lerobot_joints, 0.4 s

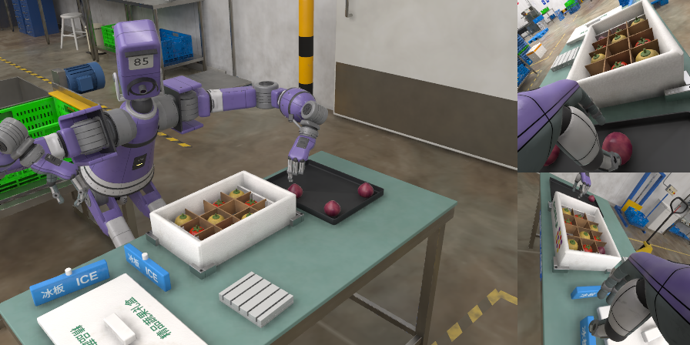R joints 145 99 -76 109 122 -92 -32, 359 -391 233, 0 1 -100, 62 78 0, 32, tips 15 23 124, 21 70 126, 4 70 126, -13 70 122. L joints 120 70 -83 86 122 -74 -53, 512 315 83, -10 -5 -99, -39 92 0, 29, tips 15 -16 125, 15 -77 125, 7 -43 74, -10 -40 66. Torso joints 302. Base. Camera 1586 -831 905, -66 60 -46, 69 72 -4
{"right_j1.pos": 144.5, "right_j2.pos": 99.0, "right_j3.pos": -76.2, "right_j4.pos": 108.9, "right_j5.pos": 121.6, "right_j6.pos": -92.3, "right_j7.pos": -32.1, "right_grip.pos": 34, "right_thumb_x.pos": 15.1, "right_thumb_y.pos": 22.9, "right_thumb_z.pos": 124.5, "right_index_x.pos": 21.4, "right_index_y.pos": 69.8, "right_index_z.pos": 125.8, "right_middle_x.pos": 4.0, "right_middle_y.pos": 70.4, "right_middle_z.pos": 125.6, "right_ring_x.pos": -13.1, "right_ring_y.pos": 70.4, "right_ring_z.pos": 121.8, "left_j1.pos": 120.2, "left_j2.pos": 70.3, "left_j3.pos": -83.3, "left_j4.pos": 86.3, "left_j5.pos": 121.6, "left_j6.pos": -74.1, "left_j7.pos": -53.4, "left_grip.pos": 31, "left_thumb_x.pos": 15.3, "left_thumb_y.pos": -15.7, "left_thumb_z.pos": 124.8, "left_index_x.pos": 14.7, "left_index_y.pos": -76.9, "left_index_z.pos": 125.4, "left_middle_x.pos": 6.5, "left_middle_y.pos": -43.3, "left_middle_z.pos": 74.3, "left_ring_x.pos": -9.9, "left_ring_y.pos": -40.3, "left_ring_z.pos": 66.0, "t1.pos": 302.1, "forward.pos": 0.0, "left.pos": 0.0, "turn_left.pos": 0.0}

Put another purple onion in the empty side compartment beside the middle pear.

{"right_j1.pos": 144.5, "right_j2.pos": 99.0, "right_j3.pos": -76.2, "right_j4.pos": 108.9, "right_j5.pos": 121.5, "right_j6.pos": -92.3, "right_j7.pos": -32.1, "right_grip.pos": 34, "right_thumb_x.pos": 15.3, "right_thumb_y.pos": 22.9, "right_thumb_z.pos": 124.5, "right_index_x.pos": 21.3, "right_index_y.pos": 69.8, "right_index_z.pos": 125.8, "right_middle_x.pos": 4.0, "right_middle_y.pos": 70.5, "right_middle_z.pos": 125.6, "right_ring_x.pos": -13.1, "right_ring_y.pos": 70.5, "right_ring_z.pos": 121.8, "left_j1.pos": 118.2, "left_j2.pos": 69.5, "left_j3.pos": -83.4, "left_j4.pos": 85.7, "left_j5.pos": 120.9, "left_j6.pos": -71.9, "left_j7.pos": -54.8, "left_grip.pos": 37, "left_thumb_x.pos": 15.3, "left_thumb_y.pos": -11.7, "left_thumb_z.pos": 124.8, "left_index_x.pos": 14.7, "left_index_y.pos": -81.9, "left_index_z.pos": 125.4, "left_middle_x.pos": 6.5, "left_middle_y.pos": -43.3, "left_middle_z.pos": 74.4, "left_ring_x.pos": -9.9, "left_ring_y.pos": -40.2, "left_ring_z.pos": 65.7, "t1.pos": 302.1, "forward.pos": 0.2, "left.pos": -0.2, "turn_left.pos": 0.0}
